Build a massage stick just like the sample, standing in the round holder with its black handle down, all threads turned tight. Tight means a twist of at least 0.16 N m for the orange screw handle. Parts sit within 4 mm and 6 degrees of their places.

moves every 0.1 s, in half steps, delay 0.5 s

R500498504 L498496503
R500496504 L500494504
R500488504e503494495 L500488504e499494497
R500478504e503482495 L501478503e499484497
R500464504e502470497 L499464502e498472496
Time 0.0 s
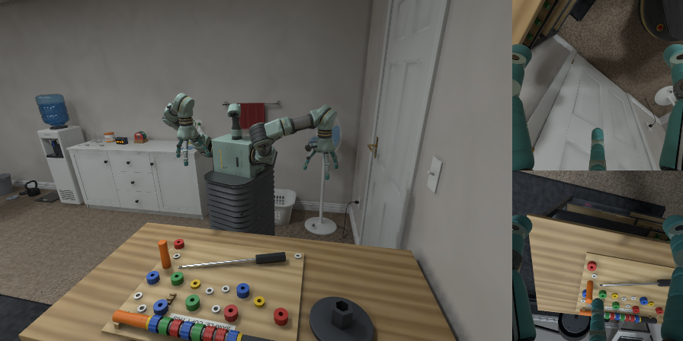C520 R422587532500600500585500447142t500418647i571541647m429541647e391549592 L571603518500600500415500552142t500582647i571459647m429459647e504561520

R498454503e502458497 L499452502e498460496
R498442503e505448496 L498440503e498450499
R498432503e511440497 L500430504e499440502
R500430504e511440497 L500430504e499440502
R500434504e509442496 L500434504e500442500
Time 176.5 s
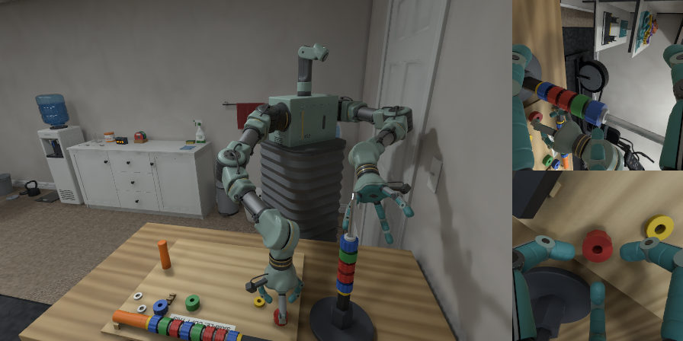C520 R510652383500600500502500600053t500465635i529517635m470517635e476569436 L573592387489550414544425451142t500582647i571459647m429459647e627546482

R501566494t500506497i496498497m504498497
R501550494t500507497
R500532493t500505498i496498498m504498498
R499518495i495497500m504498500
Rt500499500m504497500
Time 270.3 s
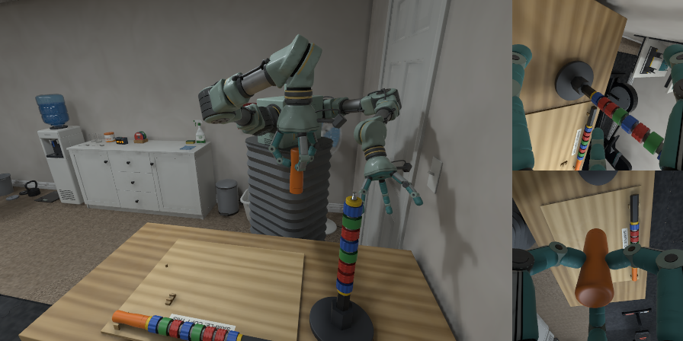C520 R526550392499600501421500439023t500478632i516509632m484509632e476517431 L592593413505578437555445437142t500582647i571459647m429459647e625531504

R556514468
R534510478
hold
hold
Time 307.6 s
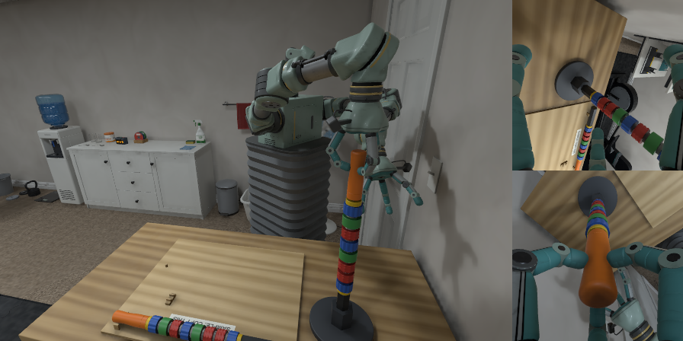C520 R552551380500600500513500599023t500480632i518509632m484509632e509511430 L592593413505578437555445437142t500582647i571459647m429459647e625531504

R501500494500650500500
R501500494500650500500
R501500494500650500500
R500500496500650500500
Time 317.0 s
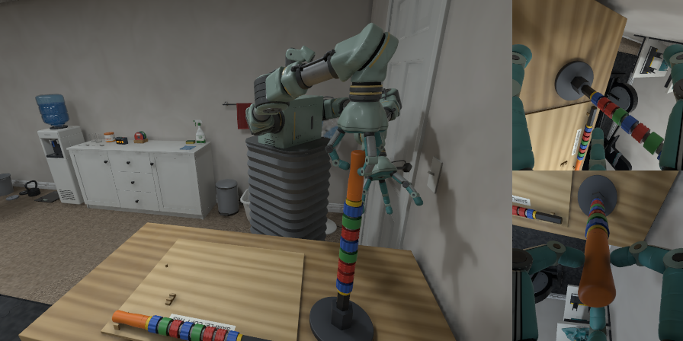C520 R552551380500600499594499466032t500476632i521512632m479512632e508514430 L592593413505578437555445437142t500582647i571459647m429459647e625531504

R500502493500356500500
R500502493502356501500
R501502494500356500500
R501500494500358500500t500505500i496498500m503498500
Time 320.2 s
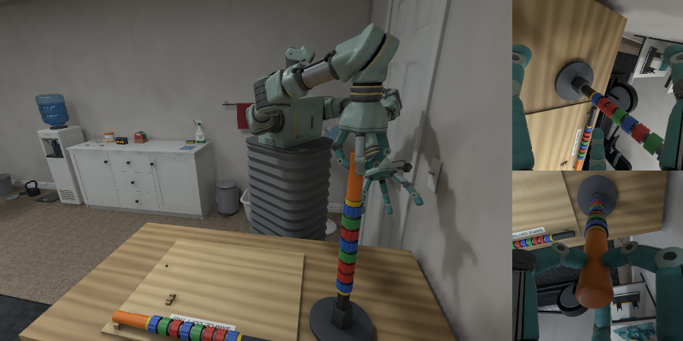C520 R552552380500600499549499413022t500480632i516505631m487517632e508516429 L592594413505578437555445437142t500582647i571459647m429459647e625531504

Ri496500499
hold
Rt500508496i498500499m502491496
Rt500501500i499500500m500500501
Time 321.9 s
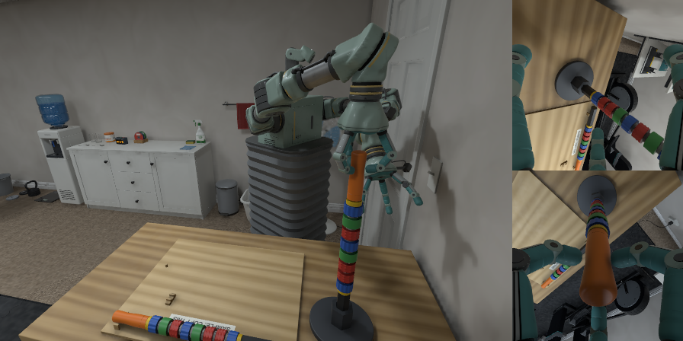C520 R552551380500600499503499400034t500474633i521512632m479514632e509517428 L591593413505578437555445437142t500582647i571459647m429459647e625531504

R500448493493448500500
R498446496493448500500
R494446499493446500500
R478456506496446500500
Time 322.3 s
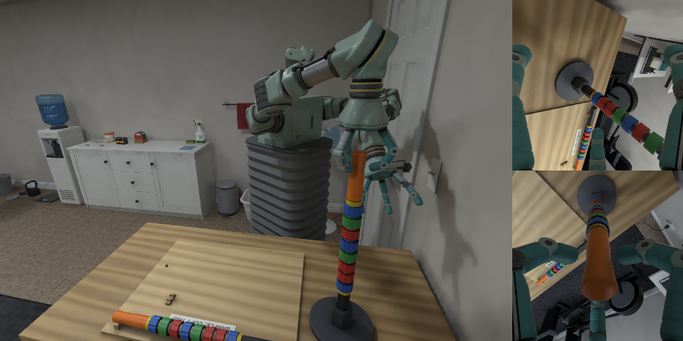C520 R552549380500600499511499401045t500469633i526515633m474515633e509516429 L591593413505578437555445437142t500582647i571459647m429459647e625531504

R456472516497446501500
R436488527499448502500
R423498534501448503500
R413504538502448504500
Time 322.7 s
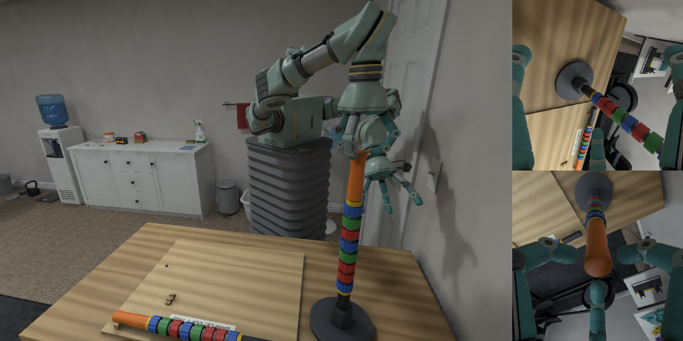C520 R552541380501600495537495407046t500469633i526515633m473516633e510511431 L592593413505578437555445437142t500582647i571459647m429459647e625531504

R411508541504446505500
R408514543504446505500
R404520546504446505500
R398524547507446504500
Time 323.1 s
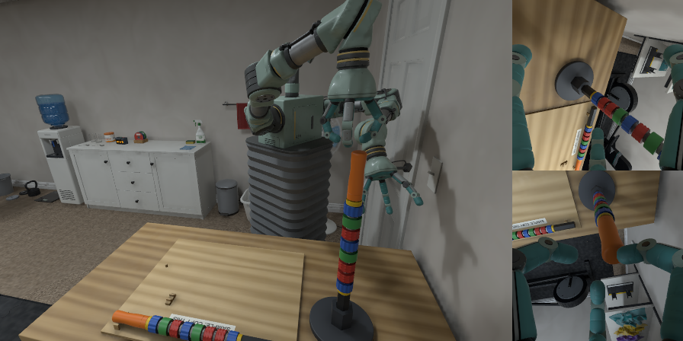C520 R544537384502600493564493424046t500469633i526515633m473516633e498507432 L592593413505578437555445437142t500582647i571459647m429459647e625531504

R396528548507448504500
R402528545507452504500
R415524539505458503500
R441518526505470503500
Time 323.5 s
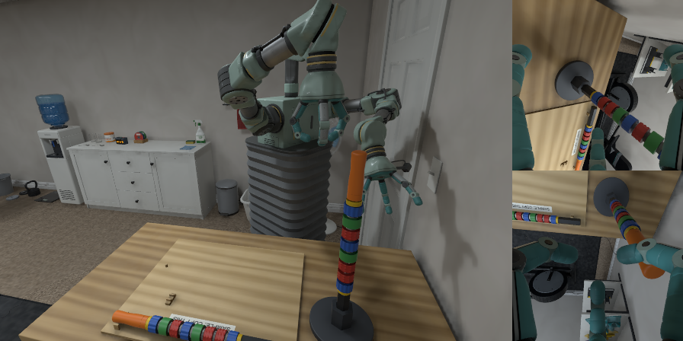C520 R532537390502600495582495442046t500469633i526515633m473516633e485508433 L591593413505578437555445437142t500582647i571459647m429459647e625531504

R467512513503482502500
hold
hold
hold
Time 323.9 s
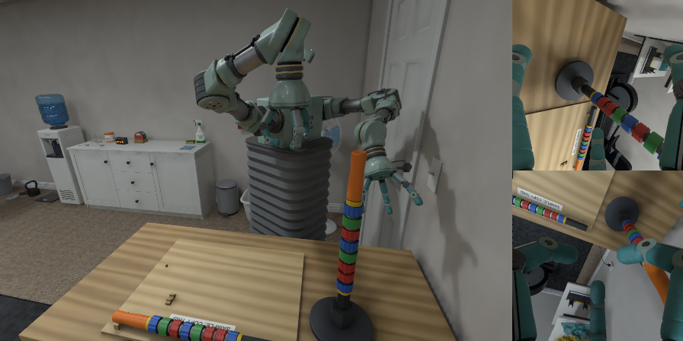C520 R516541399501600498594498467046t500469633i526515633m473516633e467511437 L591593413505578437555445437142t500582647i571459647m429459647e625531504

hold
hold
hold
R498502496
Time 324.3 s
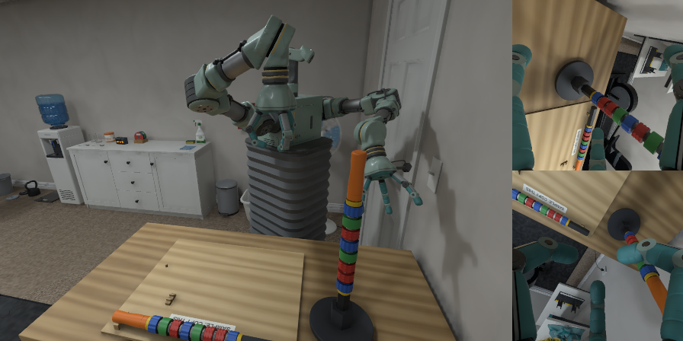C520 R510543402500600499597499477046t500469633i526515633m473516633e460513440 L591593413505578437555445437142t500582647i571459647m429459647e625531504

R498502496
hold
hold
hold
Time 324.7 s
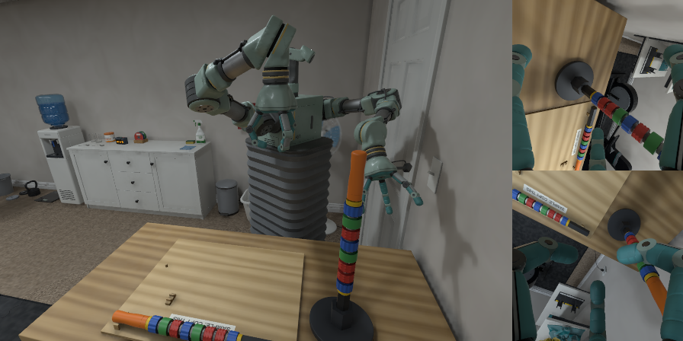C520 R510543402500600499597500477046t500469633i526515633m473516633e460513440 L591593413505578437555445437142t500582647i571459647m429459647e625531504

hold
hold
hold
hold
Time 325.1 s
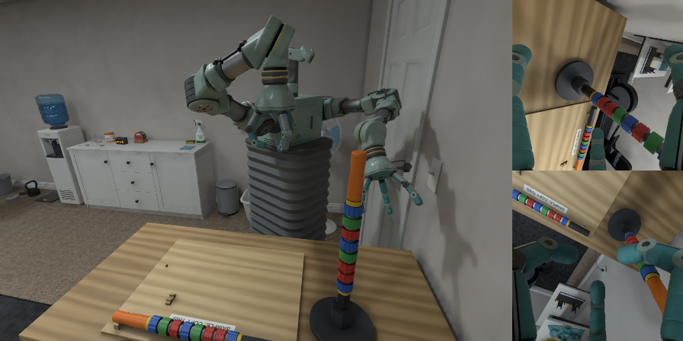C520 R510543402500600499597500477046t500469633i526515633m473516633e460513440 L591593413505578437555445437142t500582647i571459647m429459647e625531504

hold
hold
hold
hold
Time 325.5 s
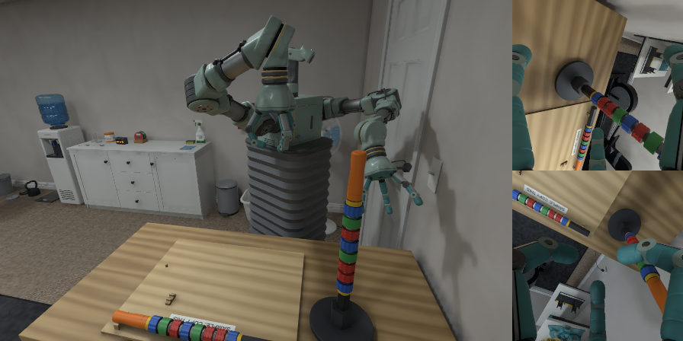C520 R509543402500600499597500477046t500469633i526515633m473516633e460513440 L591593413505578437555445437142t500582647i571459647m429459647e625531504

done
